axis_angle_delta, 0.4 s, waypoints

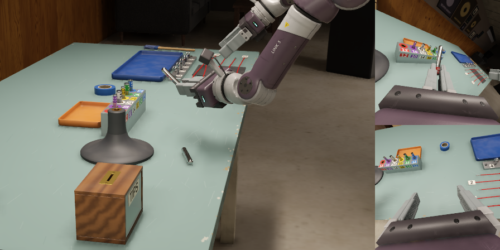R 534 -311 978, 71 3 -70, 4 -100 0, 94. L 614 -25 940, 73 -66 -19, -57 -73 37, 11. Camera 482 1337 1296, 9 -95 -31, -100 -10 2

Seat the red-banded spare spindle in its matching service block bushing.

right position: 0.0 0.0 0.0; gripper: 9.4
left position: 3.4 0.7 2.2; rotation: -0.70 0.17 0.69 34.7; gripper: 0.0
